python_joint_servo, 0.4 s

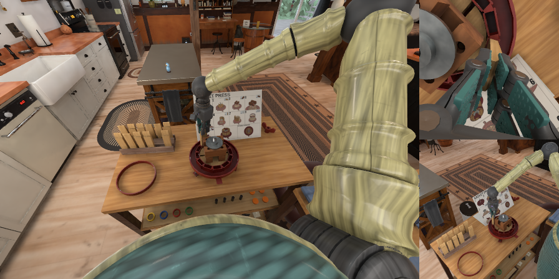R joints 130 38 40 115 -68 -59 -52, 666 -187 189, 0 0 -100, 94 33 0, 8. Torso joints 676. Base. Camera 126 -27 705, 65 -23 -72, -33 -94 0
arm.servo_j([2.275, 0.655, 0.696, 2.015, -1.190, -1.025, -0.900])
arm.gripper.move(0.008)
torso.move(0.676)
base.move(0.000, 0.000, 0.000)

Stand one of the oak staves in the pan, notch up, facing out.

arm.gripper.move(0.022)
